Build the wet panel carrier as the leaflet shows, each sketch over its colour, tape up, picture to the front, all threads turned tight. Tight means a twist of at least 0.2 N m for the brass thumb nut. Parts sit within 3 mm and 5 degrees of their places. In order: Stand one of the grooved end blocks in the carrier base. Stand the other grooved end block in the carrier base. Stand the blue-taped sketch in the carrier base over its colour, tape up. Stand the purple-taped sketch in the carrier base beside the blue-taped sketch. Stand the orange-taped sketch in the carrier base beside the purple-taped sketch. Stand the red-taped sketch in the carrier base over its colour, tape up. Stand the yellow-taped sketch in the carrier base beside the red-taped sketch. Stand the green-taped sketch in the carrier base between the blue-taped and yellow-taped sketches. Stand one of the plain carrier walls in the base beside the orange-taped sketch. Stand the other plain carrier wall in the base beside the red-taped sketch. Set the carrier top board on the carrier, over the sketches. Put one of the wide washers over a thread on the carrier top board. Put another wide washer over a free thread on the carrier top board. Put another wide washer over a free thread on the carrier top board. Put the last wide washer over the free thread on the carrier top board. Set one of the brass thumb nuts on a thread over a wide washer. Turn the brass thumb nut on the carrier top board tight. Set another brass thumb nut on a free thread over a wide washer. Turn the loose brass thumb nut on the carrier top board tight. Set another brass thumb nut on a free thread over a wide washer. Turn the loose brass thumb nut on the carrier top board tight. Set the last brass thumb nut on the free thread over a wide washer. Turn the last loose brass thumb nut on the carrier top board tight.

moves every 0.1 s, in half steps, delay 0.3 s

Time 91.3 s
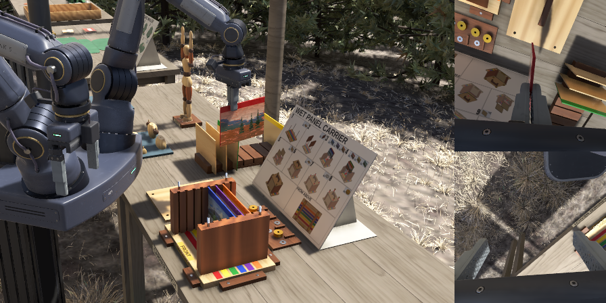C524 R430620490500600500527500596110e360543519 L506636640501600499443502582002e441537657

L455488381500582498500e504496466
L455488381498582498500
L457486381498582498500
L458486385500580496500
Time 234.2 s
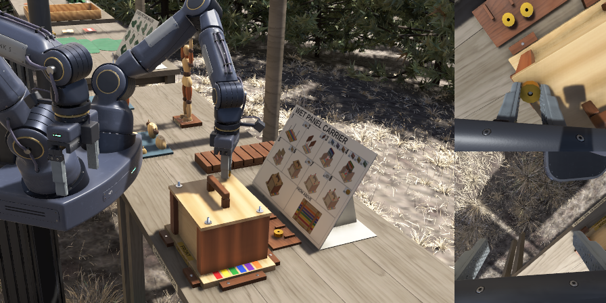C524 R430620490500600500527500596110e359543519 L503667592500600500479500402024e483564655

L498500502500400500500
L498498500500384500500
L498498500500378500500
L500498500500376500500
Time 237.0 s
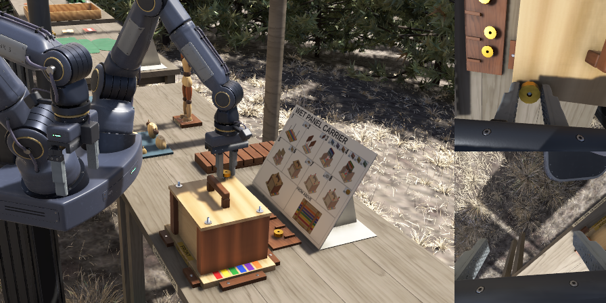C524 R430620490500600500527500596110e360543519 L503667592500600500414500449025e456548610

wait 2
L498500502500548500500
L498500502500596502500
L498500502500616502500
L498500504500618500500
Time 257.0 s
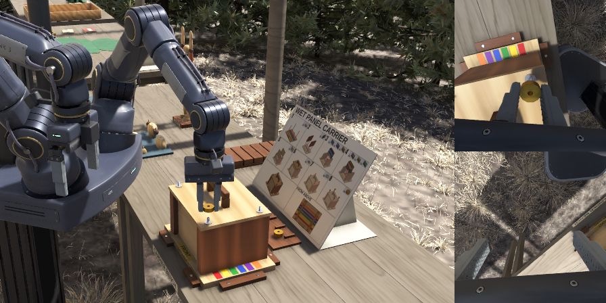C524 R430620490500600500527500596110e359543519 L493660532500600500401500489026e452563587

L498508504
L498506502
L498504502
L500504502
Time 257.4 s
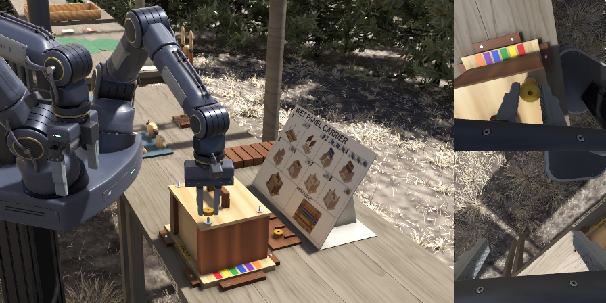C524 R430620490500600500527500596110e359543519 L492662532499600500401500489026e452564586

L500506502
L498508502
L498508502
L498508502
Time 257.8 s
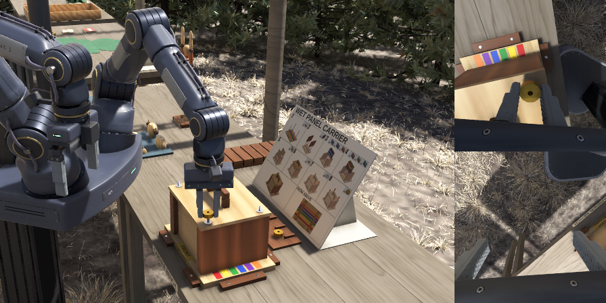C524 R430620490500600500527500596110e359543519 L492663532499600500401500489026e453564586

hold
L498502502
hold
hold
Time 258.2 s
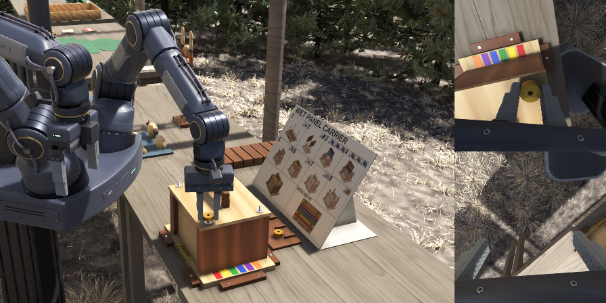C524 R430620490500600500527500596110e359543519 L492666532499600500401499489026e453565585

L498500502500546500500
L498500502500592500500
L498500502498616500500
L498500502498620500500
L498500502500620500500
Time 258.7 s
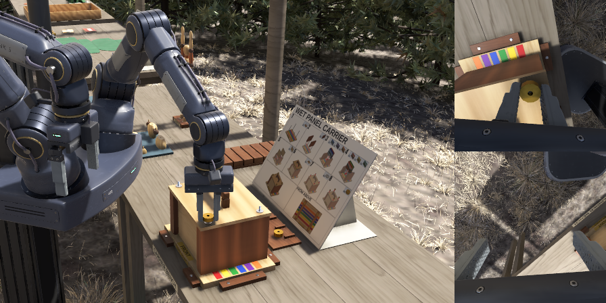C524 R430620490500600500527500596110e360543519 L492666532500600500400500499026e454565586

L498500502500620500500
L498500502500616500500
L498500502500618500500
L498500502500616502500e538514521
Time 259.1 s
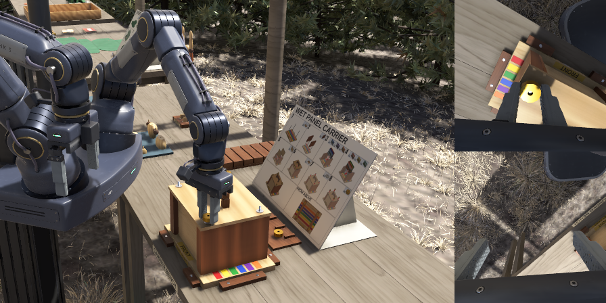C524 R430620490500600500527500596110e359543519 L493666532500600500433500574026e460566590

L498500502500616502500
L498500502500618500500
L498500504500620500500
L498500504500618500500
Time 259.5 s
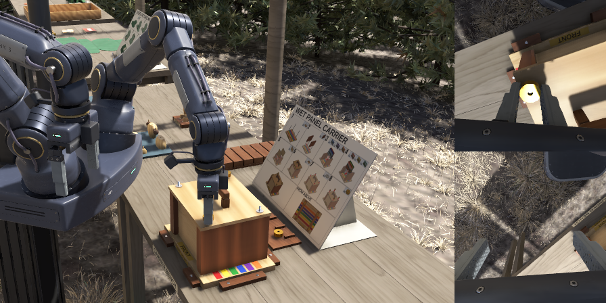C524 R430620490500600500527500596110e359543519 L493666532500600500511500599026e467567594

L498500504500616500500
L498500504500616500500
L498500504500618500500
L498500504500618500500
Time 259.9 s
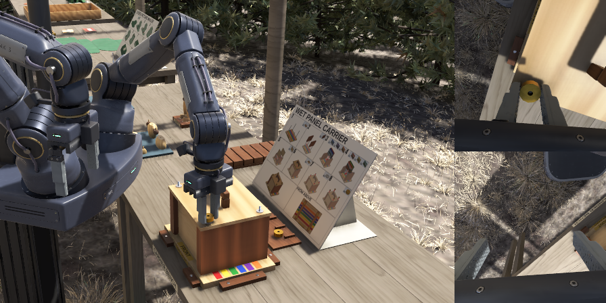C524 R430620490500600500527500596110e359543519 L493666531500600500582500557026e473570598

L498500504500616500500e527524514
L498500504500616500500
L498500504500616500500
L498500504500620500500
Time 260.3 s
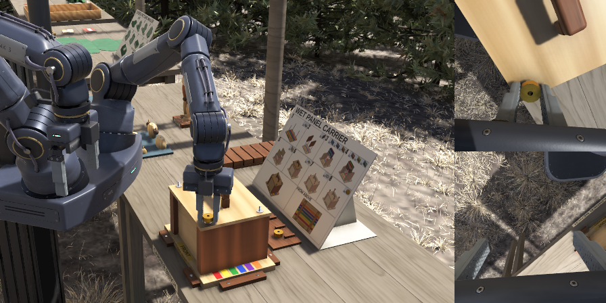C524 R430620490500600500527500596110e359543519 L492666531500600500599500487026e478573601

L500500504500616500500
L500500504500616500500
L500500502500618500500e521528509
L500500502500616500500
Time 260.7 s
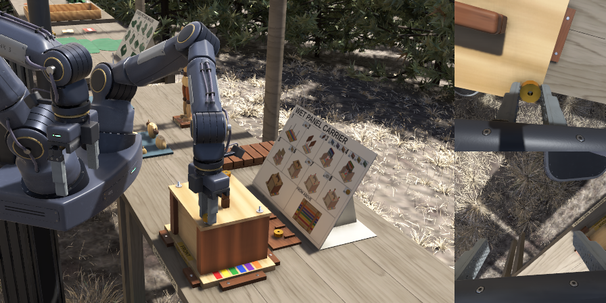C524 R430620490500600500527500596110e359543519 L492666532500600500547500412026e482578604

L500500502500610500500
L500500502500570500500
L500500502500526500500
hold
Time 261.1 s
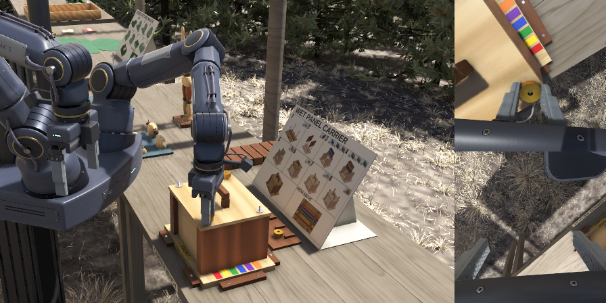C524 R430620490500600500527500596110e360542519 L492666532500600500465500406026e486583606

hold
L500500502500490498510
L500500502500474498508
L500500502500434500500
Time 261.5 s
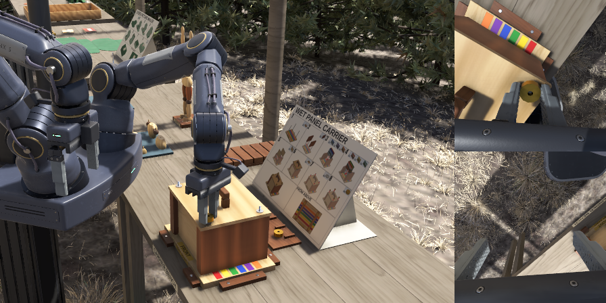C524 R430620490500600500527500596110e360542519 L492666532499600500438500422026e487584606

L498500502500398500500
L496498502500380500500e485482491
L496498502500378500500
L498498502500376500500
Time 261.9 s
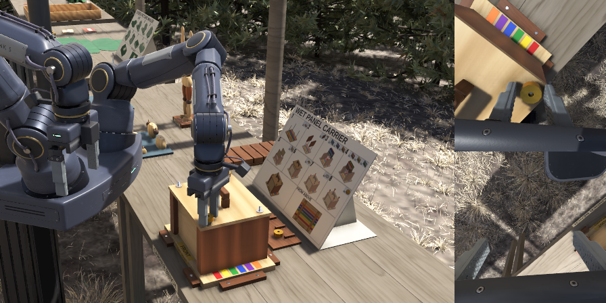C524 R430620490500600500527500596110e360542519 L493666532500600500456500410036e487583606

L500496502500378498500
L498498502500376498500
L498498502500374500500e481484487
L498498502500376500500
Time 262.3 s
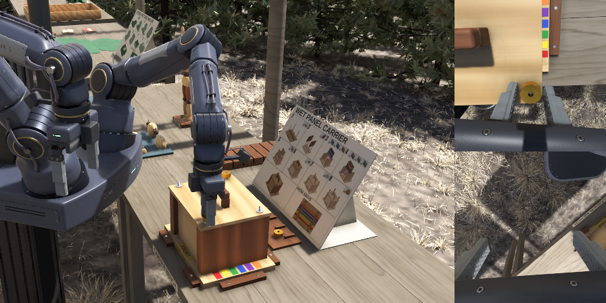C524 R430620490500600500527500596110e359543519 L492666532500600500540500409034e483579604

L500498502500376500500
L498498502500380500500
L498498502500378500500
L498498502500376500500
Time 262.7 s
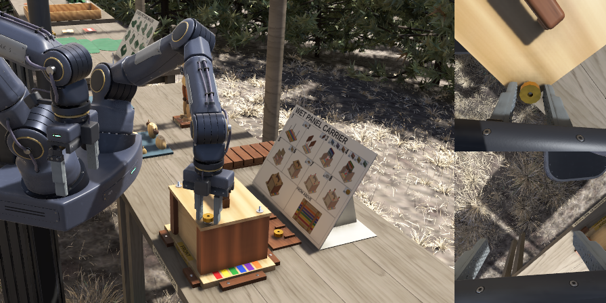C524 R430620490500600500527500596110e359543519 L493666532500600500597500475034e478574601

L498498502500376500500
L498498502500374498500
L498498502500378498500
L498498504500378500500e477490486
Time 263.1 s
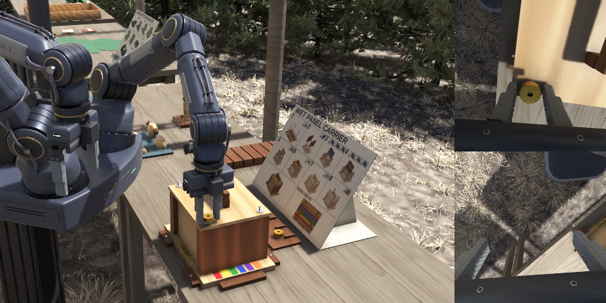C524 R430620490500600500527500596110e359543519 L492666532500600501582500558034e473570598

L500500504498376500500
L500500502500376500500
L498498502500378500500
L498498502500376500500
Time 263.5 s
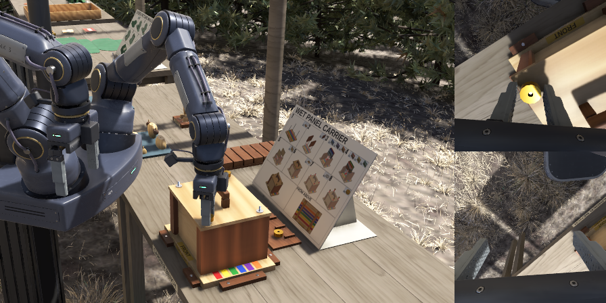C524 R430620490500600500527500596110e359543519 L492666532500600501507499600034e467567594

L498498502500378498500
L498498502500378498500
L498498502500384500466
L498498502500416500500
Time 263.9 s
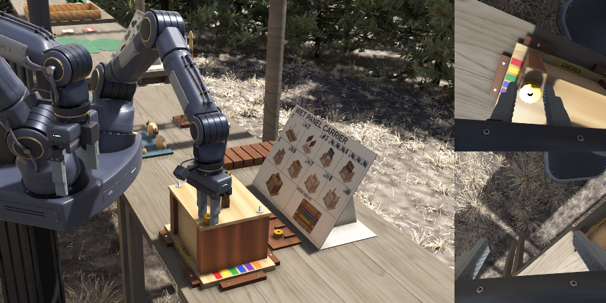C524 R430620490500600500527500596110e359543519 L493666532499600500426499567034e460566590

L498498502500456500500
L498500502500482500500
L498500504
hold
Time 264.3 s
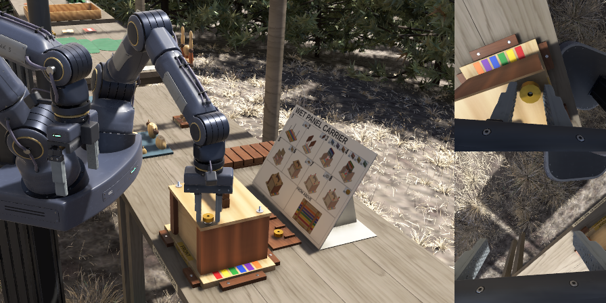C524 R430620490500600500527500596110e359543519 L492666532500600500400500496034e454566585

hold
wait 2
L498500504500548500500
L498500504500594500500
L498500502500614500500e538502523
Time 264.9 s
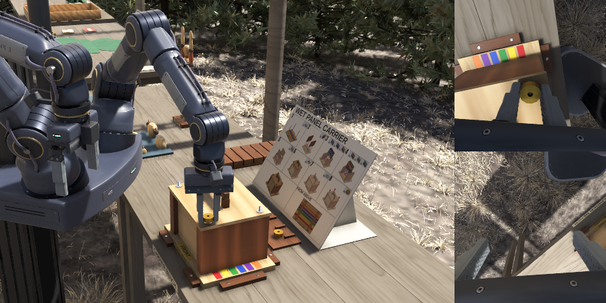C524 R430620490500600500527500596110e359543519 L492666531500600500401500488025e453565585

L498500502500616500500
L498500502500618502500
L498500502500620502500
L498500502500618500500
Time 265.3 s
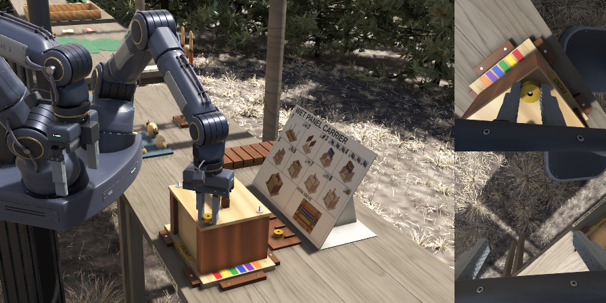C524 R430620490500600500527500596110e359543519 L492666532500600501408500540024e457565588

L498500502500616502500
L498500502500618502500
L498500502500618500500
L498500502500618500500
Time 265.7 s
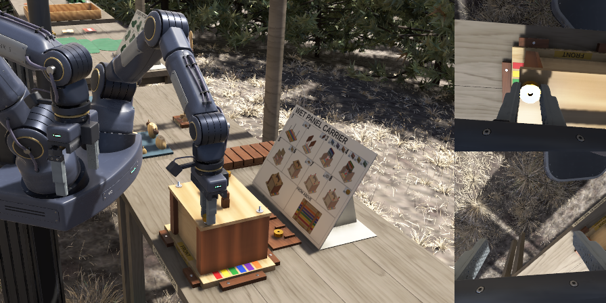C524 R430620490500600500527500596110e360542519 L493666532501600500469500595024e464566592

L498500502500618502500
L498500504500618500500
L498500504500618500500
L498500504500618500500e531522518
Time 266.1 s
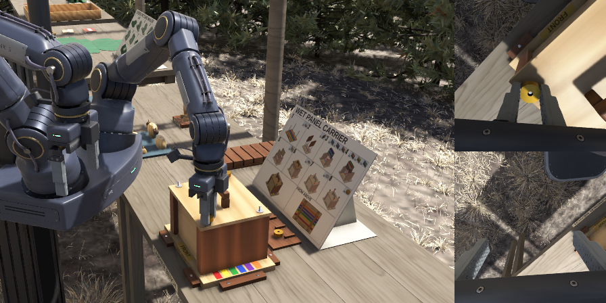C524 R430620490500600500527500596110e359542519 L493666532500600500550500586024e470569596

L498500502500618500500
L498500502500616500500
L498500502500618500500
L498500502500620500500
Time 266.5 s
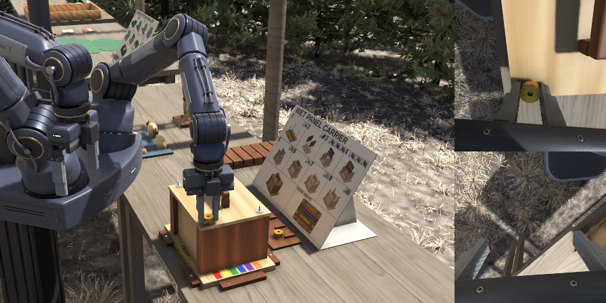C524 R430620490500600500527500596110e359543519 L492666532500600500598500519024e476572600

L498500504500620500500
L498500502500618500500
L498500502500618500500
L498500502500618500500e521528511
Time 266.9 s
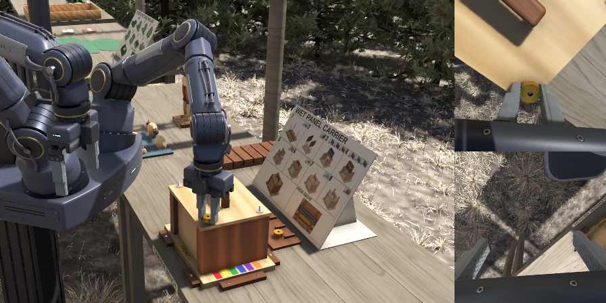C524 R430620490500600500527500596110e359543519 L492666532500600500586500448024e481576603

L498500502500620500500
L498500502500618500500
L498500502500608500500
L498500502500572500500
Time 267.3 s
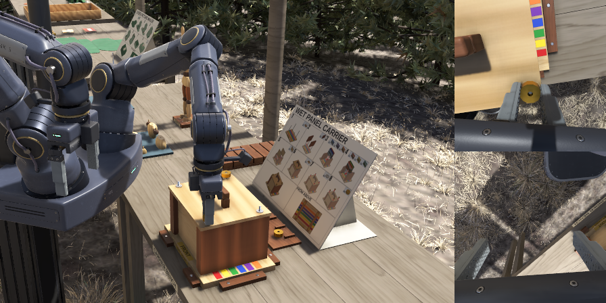C524 R430620490500600500527500596110e359543519 L492666532500600500508500400024e485580605

L498500502500530500500
hold
hold
L498500502500490500510
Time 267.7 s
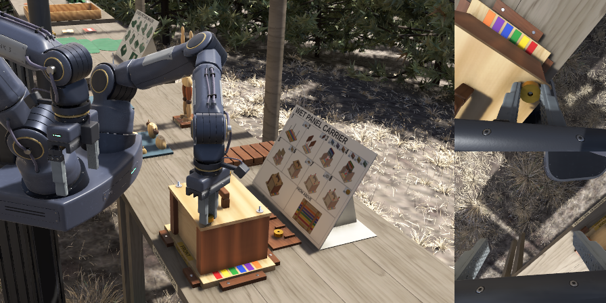C524 R430620490500600500527500596110e359543519 L492666532500600500440500420024e487584606

L498500502500474500500
L498500502500436500500
L500500502500400500500e492488495
L500498502500380500500
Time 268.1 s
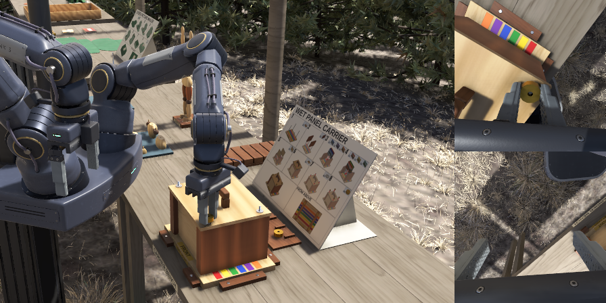C524 R430620490500600500527500596110e359543519 L492666532500600500440500420024e487584606

L500498504500378500500
L498496502500376500500
L498498502500374500500
L498498502500378500500
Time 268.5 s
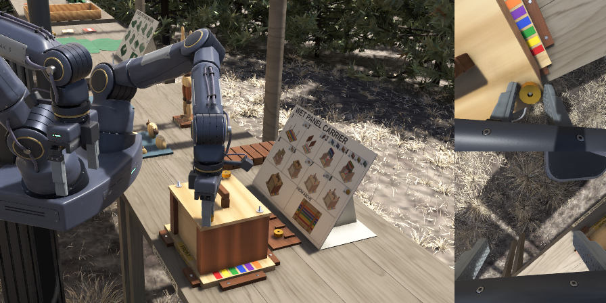C524 R430620490500600500527500596110e359543519 L492667532500600500498500400034e485581605

L498498502500376500500e481482487
L498498502500378500500
L500498504500378500500
L498498504500378500500
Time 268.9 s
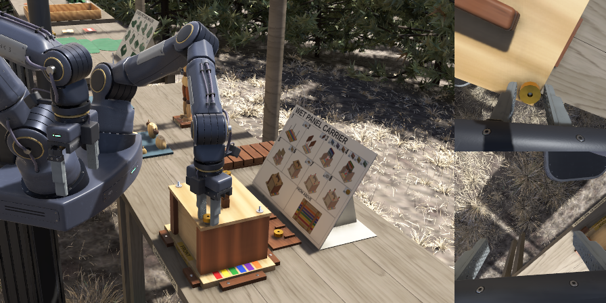C524 R430620490500600500527500596110e359543519 L493667532500600500576500436034e481576603

L498498502500378500500
L498498502500378500500
L500498502500378500500
L498498502500378500500e477490484
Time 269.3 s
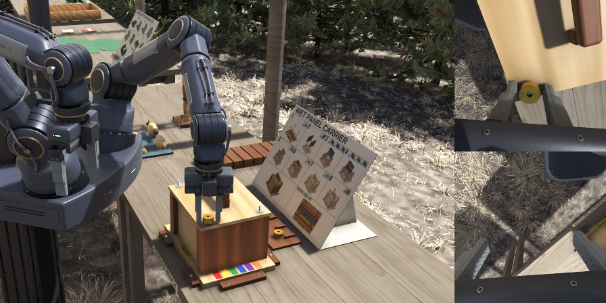C524 R430620490500600500527500596110e359543519 L493667532500600500600500507034e476572600

L498498502500374500500
L498498502500378500500
L498498502500376500500
L498500502500378500500
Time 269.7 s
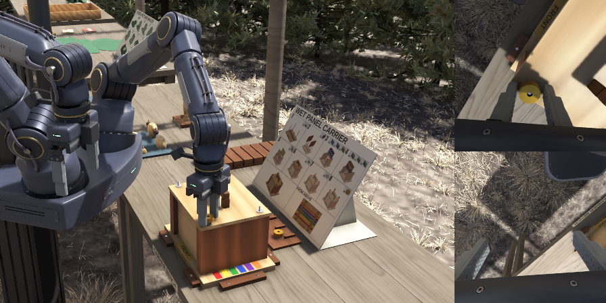C524 R430620490500600500527500596110e359543519 L492667532500600500548500588034e470569596

L498500502500376500500
L498498502500378500500
L500498502500378500500
L500498502500378500500
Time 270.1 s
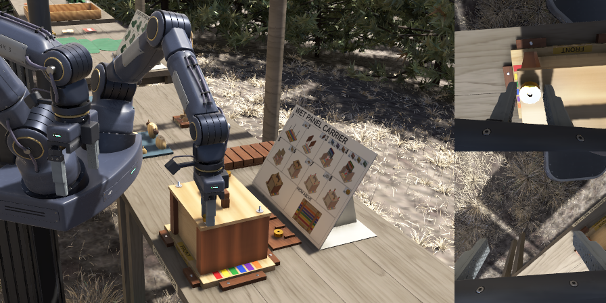C524 R430620490500600500527500596110e359543519 L492667532500600500462500592034e464567592

L498498504500386498466
L498498504500418498500
L498498502500454500500
L498500502500482500500
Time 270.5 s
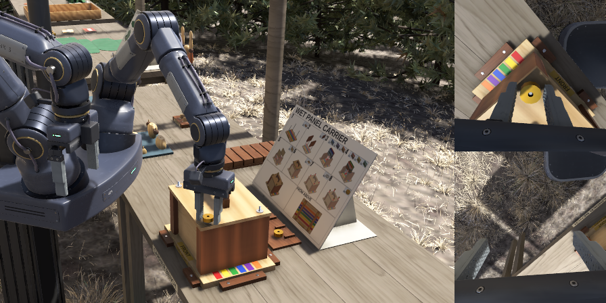C524 R430620490500600500527500596110e359543519 L493667532499600500404499528034e457566587

hold
hold
hold
hold
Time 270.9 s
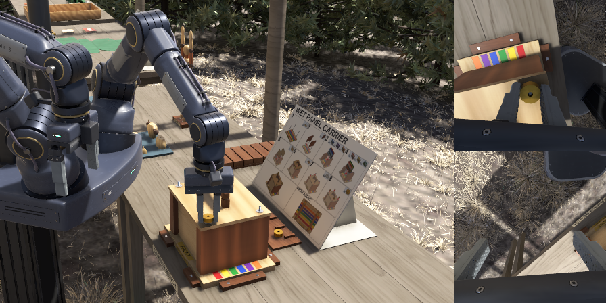C524 R430620490500600500527500596110e359543519 L492666532500600500401500489025e453566585

L498500504500548500500e521500513
L498500504500594500500
L498500504500616500500
L498500504500616500500
L498500504500618500500
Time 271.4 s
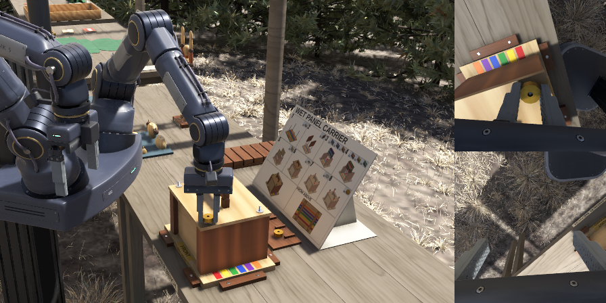C524 R430620490500600500527500596110e359543519 L492666532500600500401500510024e454565586

L498500504500620500500
L498500504500618500500
L498500502500618500500
L498500502500618500500
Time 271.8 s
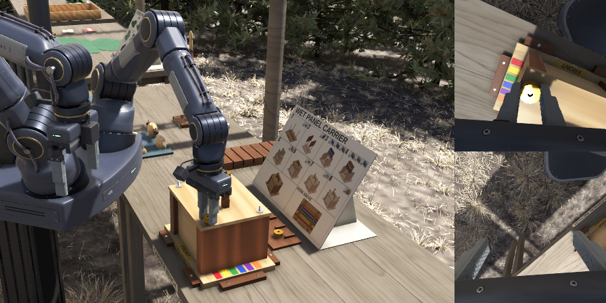C524 R430620490500600500527500596110e359543519 L492667532500600500441500581024e461566590

L498500502500618500500
L500500502500618500500
L500500502500618500500e535520520
L500500502500618500500
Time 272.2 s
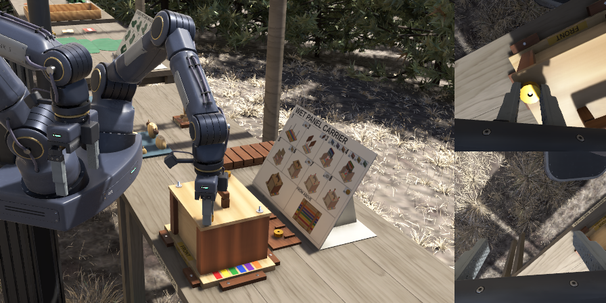C524 R430620490500600500527500596110e359543519 L492667532500600500521500598024e467567594

L498500502500616500500
L498500502500616500500
L498500502500616500500
L498500502500616500500
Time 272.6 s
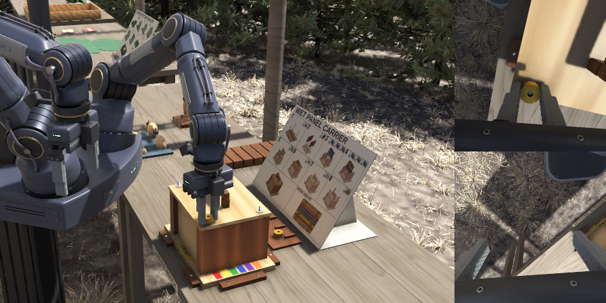C524 R430620490500600500527500596110e359543519 L492667532500600500588500548024e474571598

L498500502500616500500
L498500502500620500500
L498500502500616500500
L498500502500618500500e523526512
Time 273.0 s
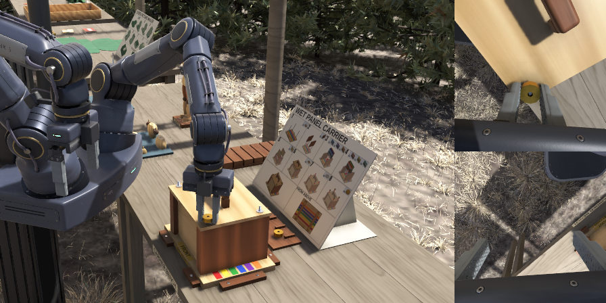C524 R430620490500600500527500596110e359543519 L492667532500600500598500478024e479574601

L498500502500618500500
L498500502500620500500
L498500502500616500500
L498500502500616500500
